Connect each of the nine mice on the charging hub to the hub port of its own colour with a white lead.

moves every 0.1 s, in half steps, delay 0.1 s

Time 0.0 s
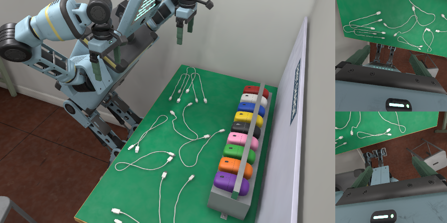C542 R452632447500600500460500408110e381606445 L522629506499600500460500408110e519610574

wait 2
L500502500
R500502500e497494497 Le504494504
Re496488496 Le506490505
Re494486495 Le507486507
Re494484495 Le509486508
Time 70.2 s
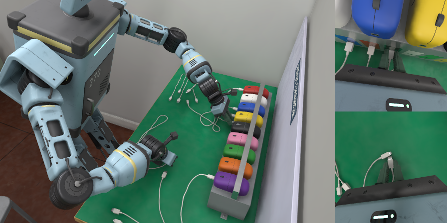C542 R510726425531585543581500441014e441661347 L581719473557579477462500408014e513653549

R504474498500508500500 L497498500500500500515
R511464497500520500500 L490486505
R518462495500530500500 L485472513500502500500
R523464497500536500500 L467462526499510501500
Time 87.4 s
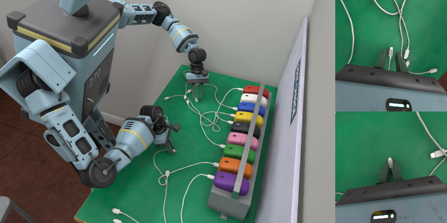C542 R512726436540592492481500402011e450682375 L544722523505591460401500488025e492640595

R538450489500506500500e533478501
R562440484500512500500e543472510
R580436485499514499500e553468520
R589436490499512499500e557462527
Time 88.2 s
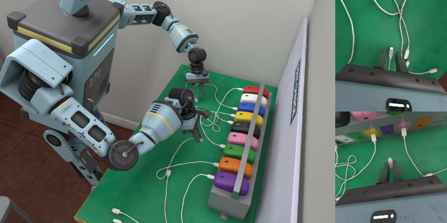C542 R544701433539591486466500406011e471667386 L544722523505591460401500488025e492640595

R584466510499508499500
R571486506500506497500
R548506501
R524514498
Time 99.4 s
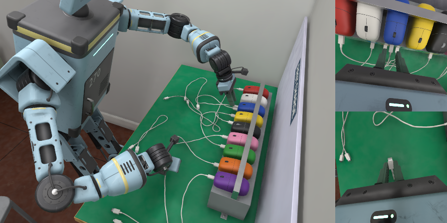C542 R508711409521585549592500461014e430661343 L578694483538590481455500411025e515636559

R512452517501538499500 L460484525500538500500
R516454515503538500500 L454492531500538500500
R520456516501540501500 L449498534501538501500
R526460519500540500500 L447502538501538501500e472490559
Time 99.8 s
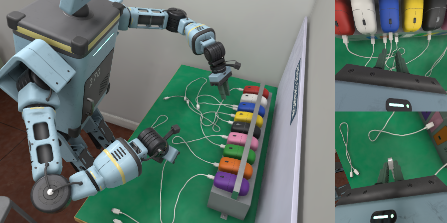C542 R511700412534584542577500437014e431660343 L569691489532591472433500426025e511635571

R532462519500538500500 L445506544501536501500
R537466519500538500500 L443512548500536503500
R539470520500540500500 L442520553500536503500
R543474521500540500500 L442522555500536500500
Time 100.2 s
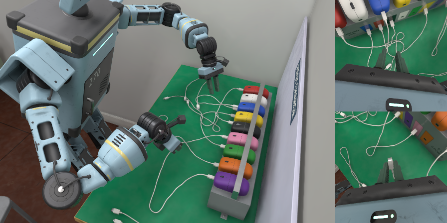C542 R518693416544585530556500417014e440663349 L556693498522591465415500447025e503634584

R547478520501538499500 L441528557501536501500
R550484520500538500500 L442534555501536501500
R551488518499538499500 L445538555501536501500
R553494517499538499500 L448542555501536501500
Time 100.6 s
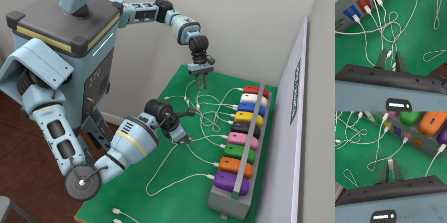C542 R528688420551584517530500405014e452666359 L544699510512591461404500472025e493635595

R551498516500538500500 L451546552501538501500
R550504514500538500500e548502551 L453554549501538501500
R551508513499538499500 L460560545500534500500
R550514511499540499500 L468564536500526500500e486506509
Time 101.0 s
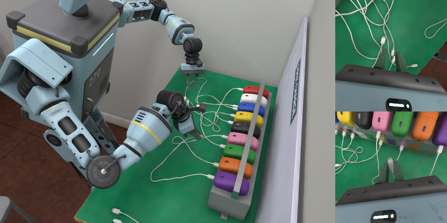C542 R539688424554584501502500400014e462667370 L533709521501591459400500498025e486636601

R546520510500538497500 L478562526500518500500
R544530509501538499500 L489548514
R545544507500536500500 L495532506
R544564506499528499500 L500514500
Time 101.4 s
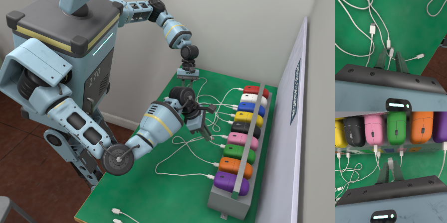C542 R549694426553584486473501404014e469668383 L529721526496591459400500509025e486638601

R538584503499518499500
R527588501500508500500
R516574498e495516514
R504554498e494512503
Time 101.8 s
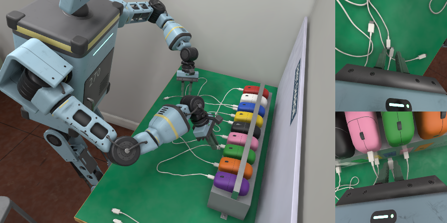C542 R557710426550584479462500408014e469672390 L529722526496591459400500509025e486639601

R501534499
R501514499
R500504500500500500500
hold
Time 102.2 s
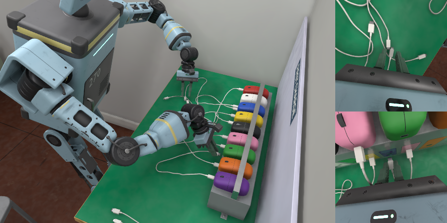C542 R557716426551584479462500408014e468673391 L529722526496591459400500509025e486639601

hold
hold
hold
R499500501
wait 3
R503500497 L497506500500500500491
R508500494500502500500 L496512499
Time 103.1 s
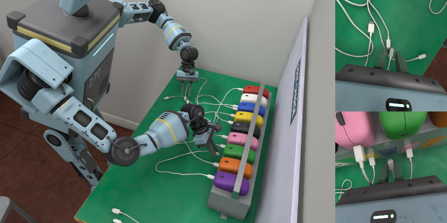C542 R557717426551584479462500408014e468673391 L529722526496591459400500509025e486639601

R511500494 L496514499
R511500497 L497514500500498500500
R513500495 L500512500
R514500494 L500510500
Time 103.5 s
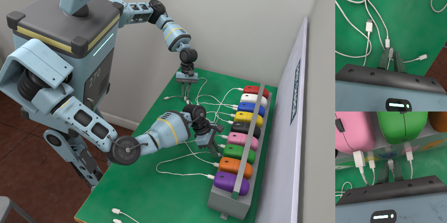C542 R559717425550584479461500408014e469672392 L528725526497591459400500508016e486640600

R514500494
R515500492 L499502499
R518500492 L494500500
R521500490 L487502502
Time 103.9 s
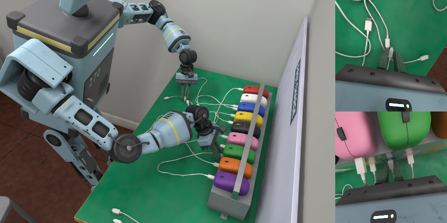C542 R562717424550584479461500408014e471671393 L528726526497591459400500508016e486640600

R524500489 L487502502
R528500488 L492502500
R529500486 L497508500
R525500488 L501512499501500501484
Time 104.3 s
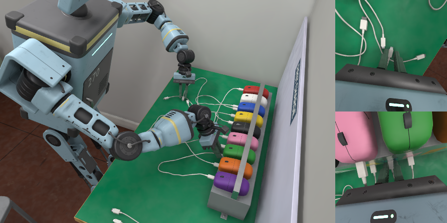C542 R562717424548585479461499408014e472670394 L525726526497591459400500508016e485640601

R513500493 L504510498
R499500499
R496500502
hold
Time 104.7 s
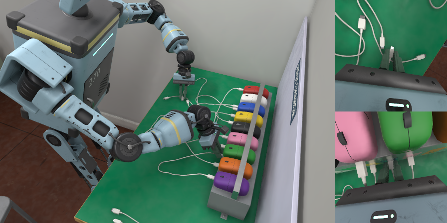C542 R562717424550584479461500408014e470672393 L525727526496591460400499508011e485640601

hold
R497498500500500500516 L503490500
R497496500500500500511 L506472497500496500500
R497484500 L517446491499486499500
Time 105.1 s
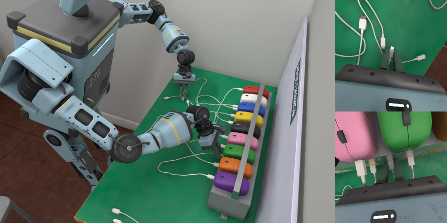C542 R562717424551584479461500408027e470672392 L526725526497591460400500508011e485639601

R496468502 L529430486499476499500
R493446502500492500500e505482477 L540428480499470499500
R489432503500482500500e505478466 L545438476499466501500
R487440505501472501500e500480462 L552444472497464500500
